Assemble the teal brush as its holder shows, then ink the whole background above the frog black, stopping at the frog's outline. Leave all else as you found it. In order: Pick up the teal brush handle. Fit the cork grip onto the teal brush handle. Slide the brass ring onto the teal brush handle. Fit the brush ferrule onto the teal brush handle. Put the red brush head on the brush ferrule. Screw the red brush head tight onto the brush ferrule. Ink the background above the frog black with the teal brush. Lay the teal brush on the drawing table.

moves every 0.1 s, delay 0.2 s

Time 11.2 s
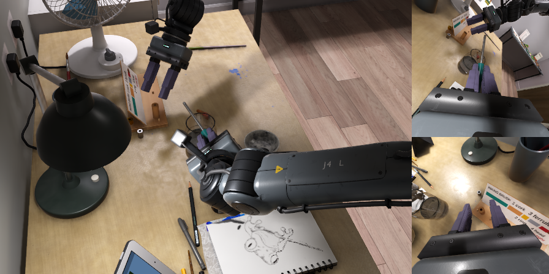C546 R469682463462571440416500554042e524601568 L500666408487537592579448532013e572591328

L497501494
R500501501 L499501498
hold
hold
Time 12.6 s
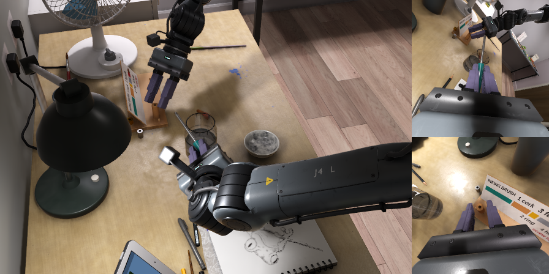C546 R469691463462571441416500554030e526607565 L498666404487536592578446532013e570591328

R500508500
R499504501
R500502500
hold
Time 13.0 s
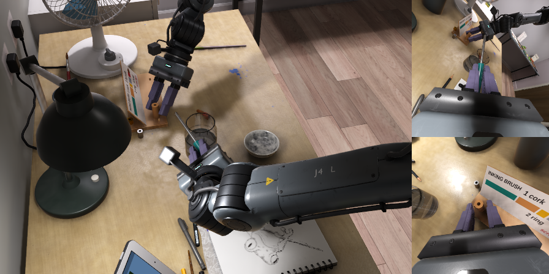C546 R469695462462571441416500554030e526609563 L498666404487536592578446532013e570591328

hold
R500500500500500500470
hold
hold
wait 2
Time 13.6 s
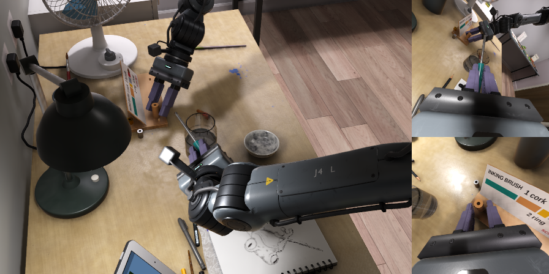C546 R469696462462571441416500554030e526609563 L498666404487536592578446532013e570591328

hold
hold
hold
hold
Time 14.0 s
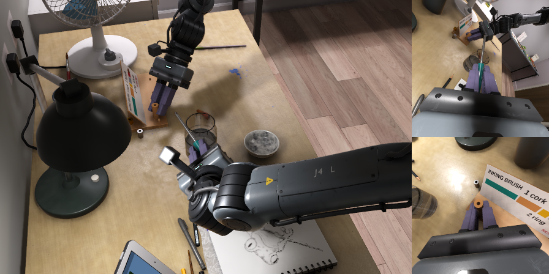C546 R469696462462571441416500554016e526609563 L498666404487536592578446532013e570591328

hold
R500493500
R500484500499501499500
R500473496497505494500
R502464491493510487500
R504461483489519476500
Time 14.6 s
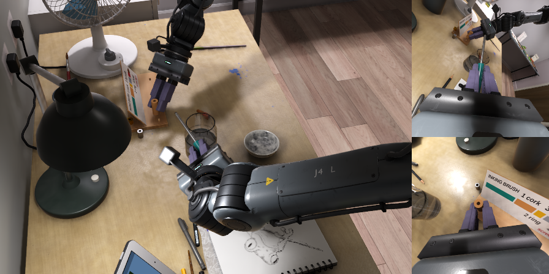C546 R469691462462571441417503556016e526608564 L498666404487536592578446532013e571591328

R505462477486526468500
R506463472486529464500
R507465470487530463500
R507466469488530462500
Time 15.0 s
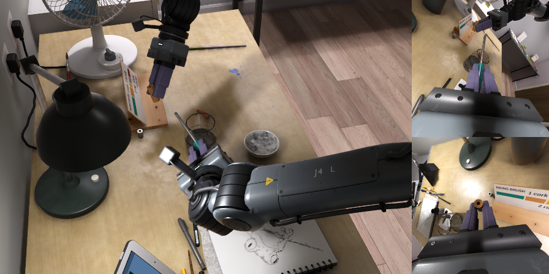C546 R472672452473573438454547575016e522606564 L498666404487536592578446532013e571591328

R509468468490530462500
R511471467492530463500
R513477466494528465500
R514489470496519476500
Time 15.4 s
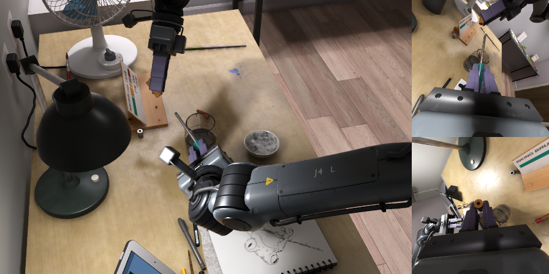C546 R475659440484575436514566574016e517611555 L498666404487536592578446532013e571591328

R514501477499509489500
R510505487
R504503495
R501501499
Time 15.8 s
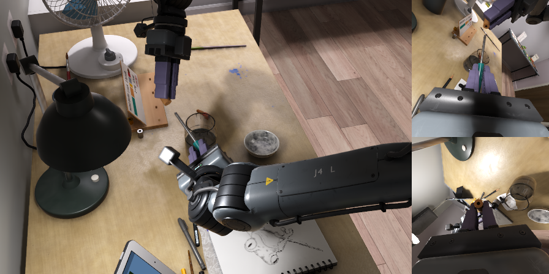C546 R481656428491576435549560563016e513618541 L498666404487536592578446532013e570591328

hold
hold
hold
hold
R505505499498501499500
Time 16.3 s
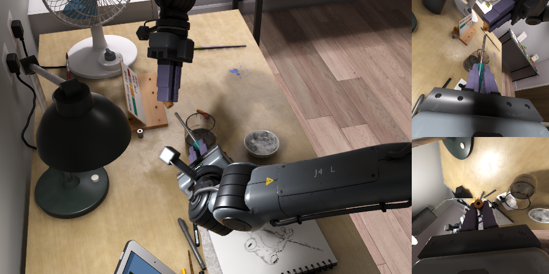C546 R481656428491576435549560563016e513618541 L498666404487536592578446532013e571591328

R510510497497501498500
R509507496498501499500
R503501495
R500498495
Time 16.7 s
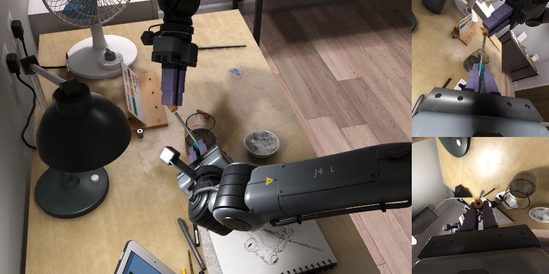C546 R484659427491574433551561561016e516620542 L498666404487536592578446532013e570591328

R500498495
R500499496
R500499496
R502500496
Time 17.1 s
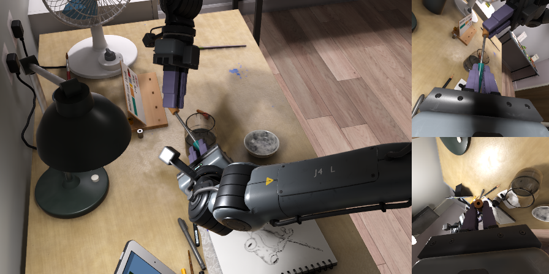C546 R484658425491574433551561561016e516620541 L498666404487536592578446532013e570591328

R504502496
R506504495
R506504494
R507503493
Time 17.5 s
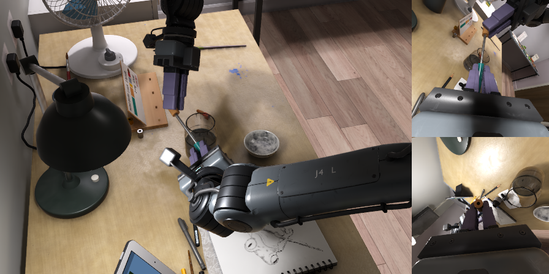C546 R484659424490574434551561561016e516621540 L498667403488537592578446532013e571591328

R508504492
R509504491
R510505491
hold
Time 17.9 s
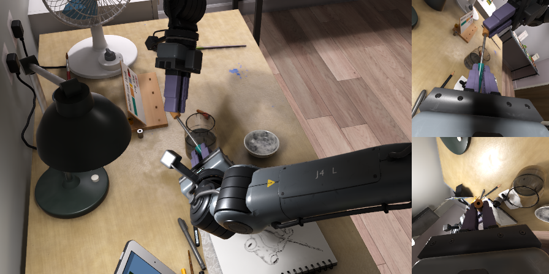C546 R485659423489574434551561560016e516622539 L499667402488538592577446533013e571590328

L494494509503499502500
hold
hold
R508503495 L493492510
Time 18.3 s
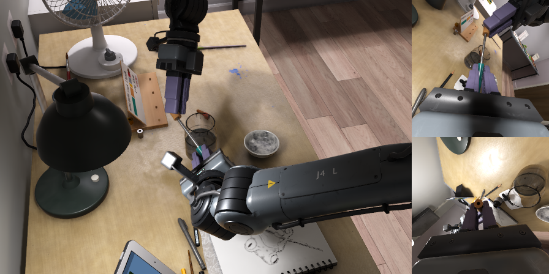C546 R485660422488574434551562560016e516622538 L499668402488538592577445533013e571590328

R508503496499496497500 L493492512503500503500
R508504497 L492491513
R508504497499496498500 L491491513504499504500
R509504496499496498500 L491491513
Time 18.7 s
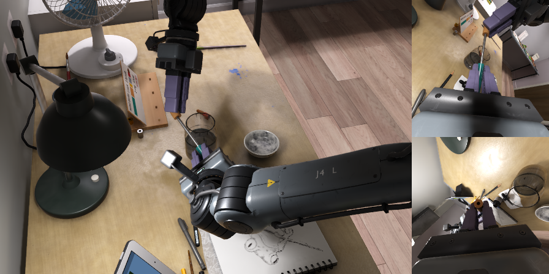C546 R485659423489574434551561560016e516622539 L499667402488538592577446532013e571590328

R509504496499496497500 L492491513
R508503496499496497500 L491490513504500503500
R508503496 L491491512504500504500
L493492512
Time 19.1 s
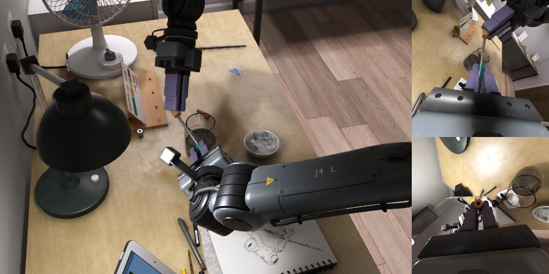C546 R485659424491574434550561561016e516621540 L498666404488537592578446532013e570590328

hold
L494493510503499502500
hold
R508503493
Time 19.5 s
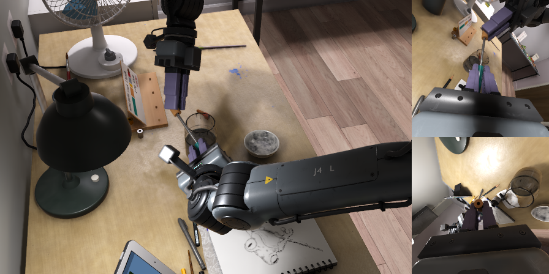C546 R485659425491574434550561562016e516621540 L497666404487536592578447532013e570591328

R507503494 L495495508
R505502495499498498500 L497496506502499501500
R503501496499499499500e503504496 L498498504
R501500497499500500500 L499499502501500500500
R499500500500500500500 L501501501
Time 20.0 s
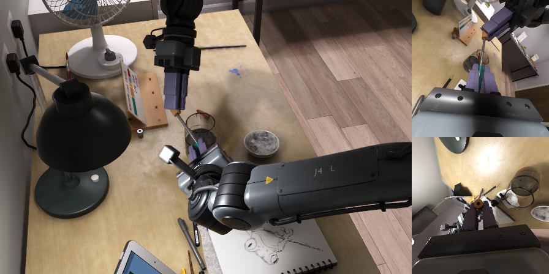C546 R485659425492574433550561562016e516621540 L498666404487536592578447532013e570591328

R496498504500501500500 L501501500500500500500
R494497507
R496497506
R497498504
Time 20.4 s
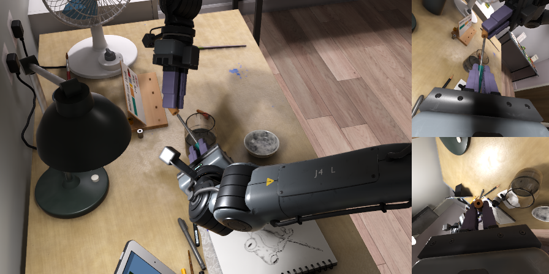C546 R484658426491574433551561561016e516621540 L498666404487536593578446532013e571591328

hold
hold
hold
R503501503497500502500 L503500501500499500500
R507501507495499505500 L508501502501498502500
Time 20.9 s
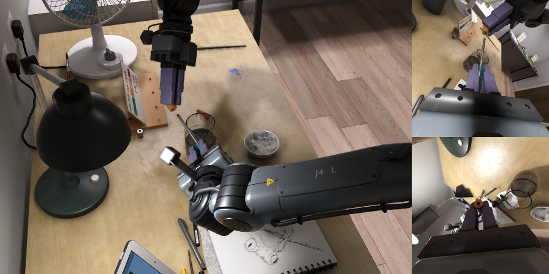C546 R483658427491574433551561561016e516620542 L498666404487536592578446532013e571591328

R512497508496494511500 L516502504503496506500
R514490506497490518500 L521502505505494509500
R516486503498486522500 L523501505506491512500
R517484501498483524500 L524500506507489514500
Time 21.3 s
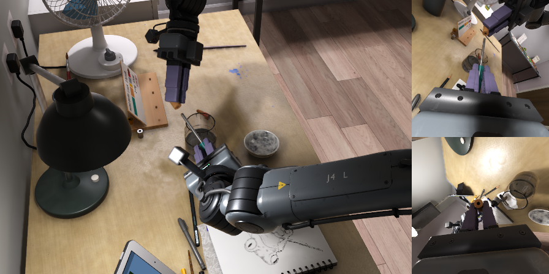C546 R486657430486569429539570560016e523619550 L503667405481532593580450534013e580594325

R518483498498482524500 L524500505507488515500
R519484496498481524500 L523500504506487515500
R521485495497479523500 L523500504506487514500
R522485494496478522500 L523500504506487514500e531515505
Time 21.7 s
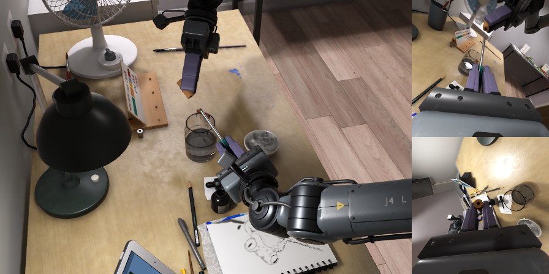C546 R493651430482562424502578563016e526616556 L512667407463519591583462542013e594599323

R523486493496478522500 L523500504505487515500
R525487492496477521500 L524501504504486514500
R527488491496475520500 L525501504504486513500
R528489491496474519500 L524500504504486514500
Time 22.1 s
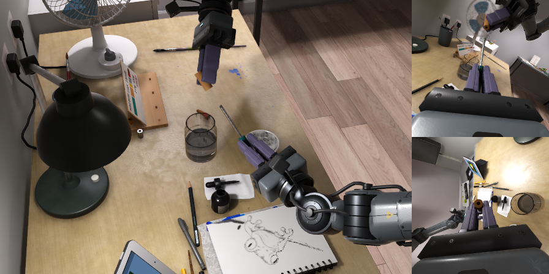C546 R503644427488553416456573552016e527613560 L522667409443502582580476555013e608606325

R529490491496474518500 L523500503504485514500
R530492491496473517500 L525500503503484513500
R532494490496472516500 L525500503503484512500
R532495490496472516500 L524501502503484512500
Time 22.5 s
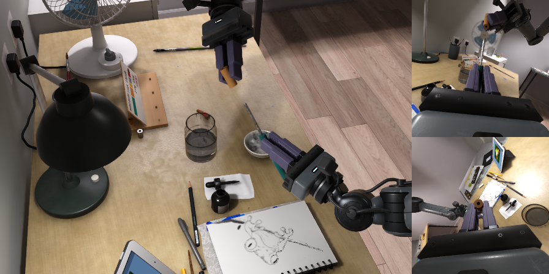C546 R517639423510547412418554520016e522612557 L534667410427482566568489573013e623617334

R533496491497471515500 L524501502503484512500
R534498491497471513500 L525502503502483511500
R534501491497470512500 L525502502502483510500
R535504492497470511500 L525503502502483510500
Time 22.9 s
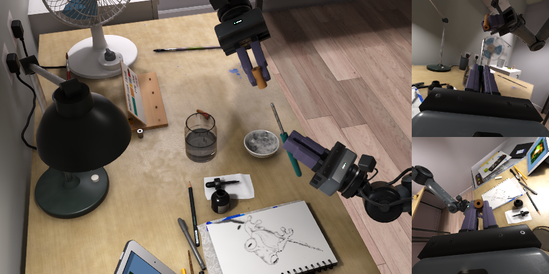C546 R531637418536547419408533478016e513615546 L545667411418466545549497587013e633627349

R534510493497471510500 L524507502502484509500e529516562
R531515495497473508500 L523512503502486507500e529511566
R519518497498480505500 L516515502501492503500e518507551
R507519498499488503500 L505514500501497501500e506503532
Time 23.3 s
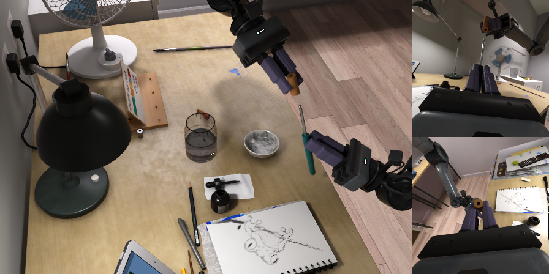C546 R544639415558551436420519443016e506617532 L555669412415455526529500596013e642632367

R501513499499494501500 L498509498e501502517
R500508500 L499505500
hold
R500501500500500500500
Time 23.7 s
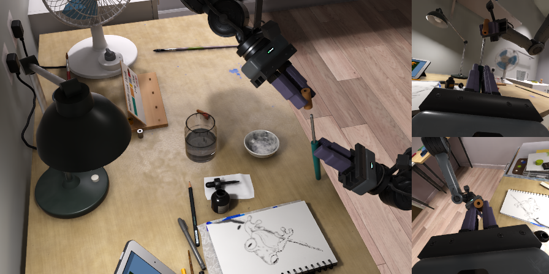C546 R550646414568553448434513426016e504619523 L559675412415451519522499598013e647634384

hold
R500500500 L499500500
hold
hold
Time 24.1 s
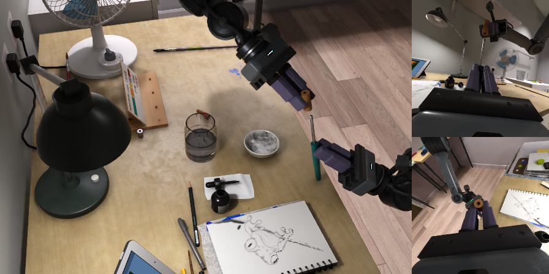C546 R550647414568553449434513426016e504619523 L559675412414452519522499598013e647634384

R503504499500500502500
R505508499501499503500
R505509499
R503507499
R502505500
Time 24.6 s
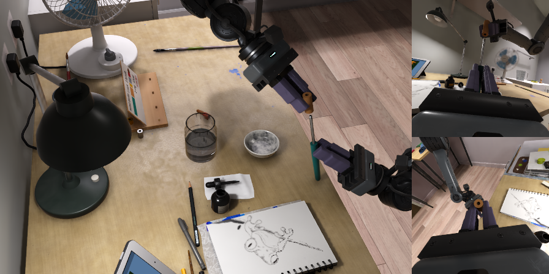C546 R551649414567554449434512426016e504619522 L559675412414452519522499598013e647634384

R501504500
R501504500
R501504500
R501505500
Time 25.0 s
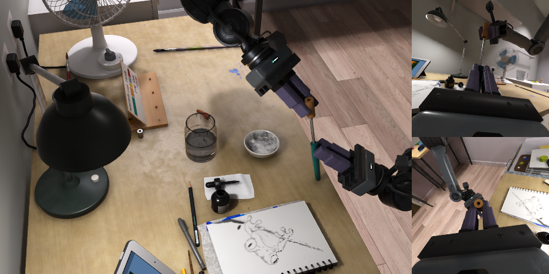C546 R552652414567555450434512426016e505620522 L559675412414452519522499598013e647634384

R501506500
hold
R501503500
hold
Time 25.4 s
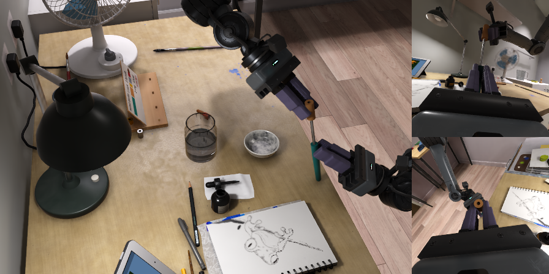C546 R552653414567554449434512426016e506621522 L559676412414452519522499598013e647634384

hold
R501504500
R502506500
R502506500
R502506500
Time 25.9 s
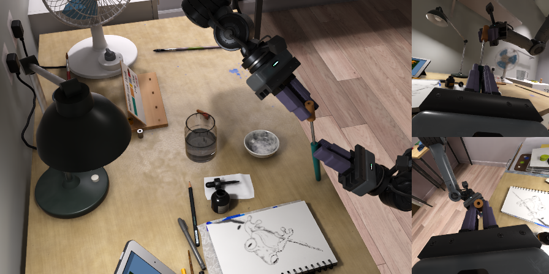C546 R552654414567554449434512426016e506621522 L559676412414452519522499598013e647634384

R501505500
R501503500
hold
hold
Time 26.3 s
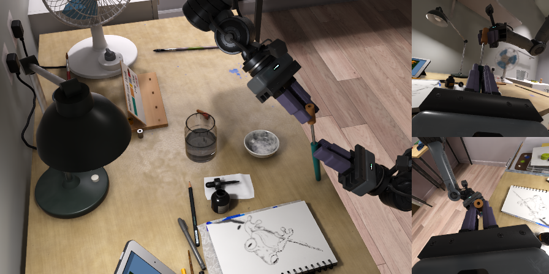C546 R553655414567554449434512426016e507621522 L559675412414452519522499598013e647634384

R502507500e505505499
R503513500
R504515499
R504515499
R504515499
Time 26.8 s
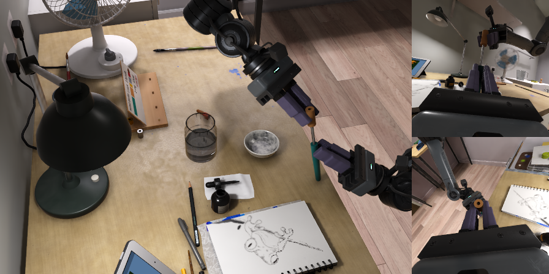C546 R554658413567554449434512426016e509623522 L559676412414452519522499598013e647635384

R504515500
R504515500
R504515500
R504515499
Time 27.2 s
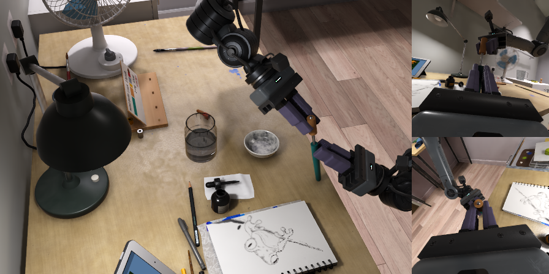C546 R555664413567554449434512426016e510624522 L559676412414452519522499598013e647635384

R504515499
R503512500
R502509500
R502508500
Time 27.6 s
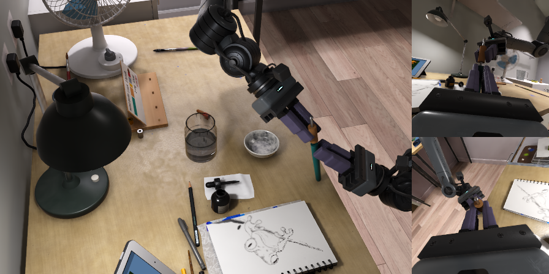C546 R556669413567554449434512426016e512626521 L559675412414452519522499598013e647635384

R502506499
hold
hold
R501502500 L499498500500500501500
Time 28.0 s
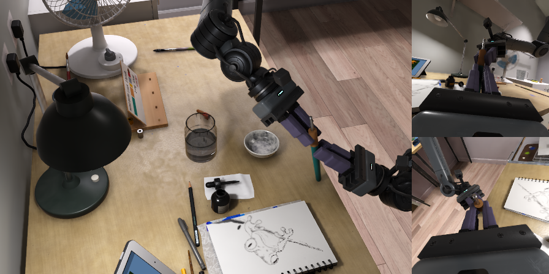C546 R556671413567554450434512425016e512626521 L559676412414452519522499598013e647634384

R500499500
R500497500
R500497500
R500498500
hold
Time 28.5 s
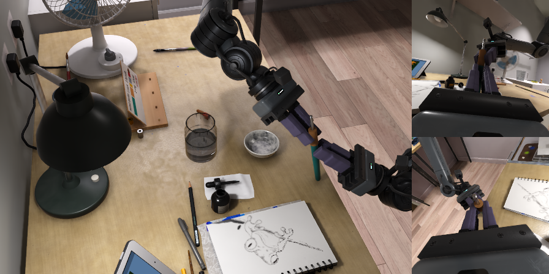C546 R556670413567555450434512426016e512626521 L559675412415451519522499598013e647635384

hold
L500501500500500500511
hold
hold
hold
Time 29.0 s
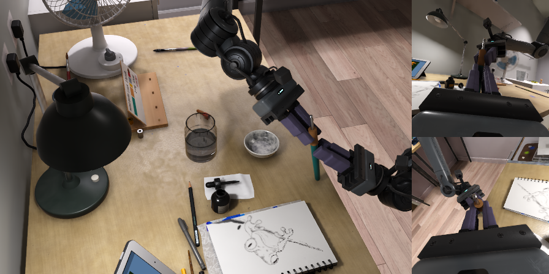C546 R556670413567555450434512426016e512625521 L559675412415451519522499598013e647635384

hold
hold
L499501501
L498503501
L497503501500500500477
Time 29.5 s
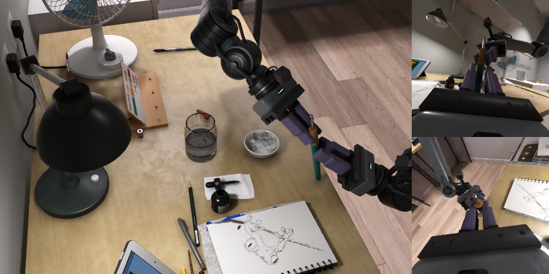C546 R556669413567555450434512426016e512625521 L559675412415451519522499598024e647635385

hold
hold
hold
hold
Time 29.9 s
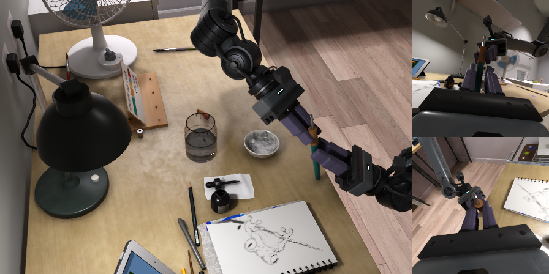C546 R556670413567555450434512426016e512625521 L558676413415451519522499598024e646635386

hold
hold
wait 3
R500500500500501500517
hold
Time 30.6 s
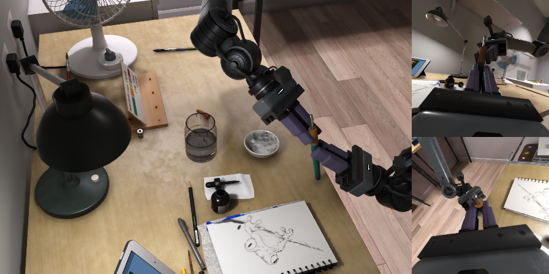C546 R556670413567555450434512426016e512625521 L558676413415451518522499598013e646635385

R500500500500500500500
hold
hold
hold
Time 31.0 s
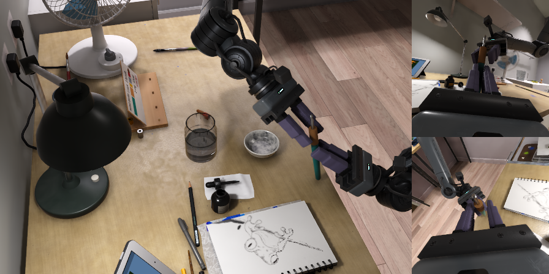C546 R556669413567555449434512426033e512625521 L558676413415451519522499598013e646635385

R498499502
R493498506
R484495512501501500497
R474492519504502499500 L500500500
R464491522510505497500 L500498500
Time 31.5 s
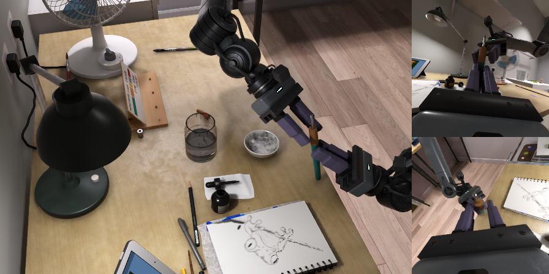C546 R554669415567555449434512426033e510624524 L558676413415451519522499598013e646635385

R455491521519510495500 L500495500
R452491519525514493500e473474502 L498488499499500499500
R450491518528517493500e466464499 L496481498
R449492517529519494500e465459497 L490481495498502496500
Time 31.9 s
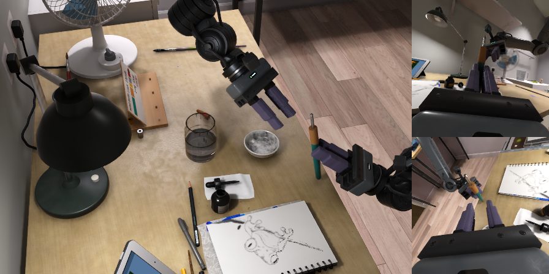C546 R537665424564561454427530439030e502615528 L558674413415451519522499598013e647634381

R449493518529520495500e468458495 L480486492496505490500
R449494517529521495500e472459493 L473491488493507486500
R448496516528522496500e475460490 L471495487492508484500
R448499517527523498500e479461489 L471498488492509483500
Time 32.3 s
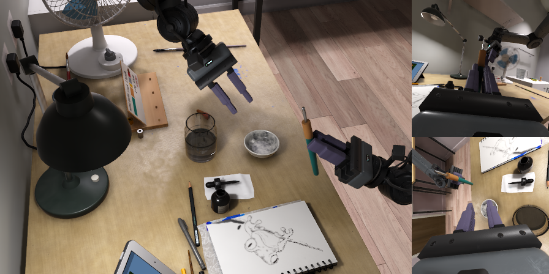C546 R518662431559572464419554475030e491601527 L553668411412459523525501597014e645630365

R448502517526524499500e482464485 L471500488492509483500
R448505517526525500500e485466482 L471500487491508484500
R449509517525525501500e487469478 L471500487491508484500
R449512517524525503500e489473474 L472501487492508483500
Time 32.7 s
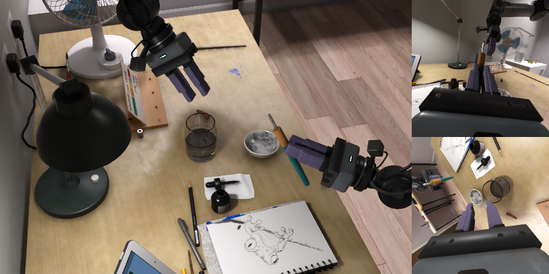C546 R492662440551583477424556534030e480581520 L538667405409488539539505592013e637616337

R449514516524526504500e493477471 L473501486492508483500
R450515516523527505500e494481466 L473501486492508484500
R450517517522528506500e497486464 L473500486492508484500
R451518517519526507500e500498464 L474500487493508484500
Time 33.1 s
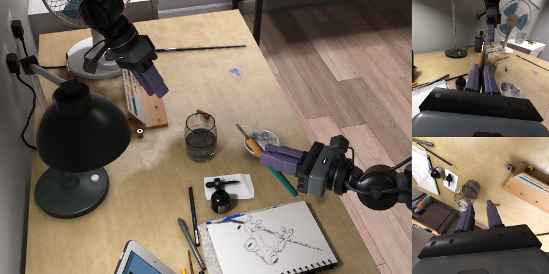C546 R472666446543590489442536573030e476572511 L528667400413513548549506587013e632608328

R454521515516523507500 L475500487493508484500
R466523512512517505500 L479500488494506488500
R484524507507509503500 L484500490496504492500
R497520503503504501500 L491500495498502496500
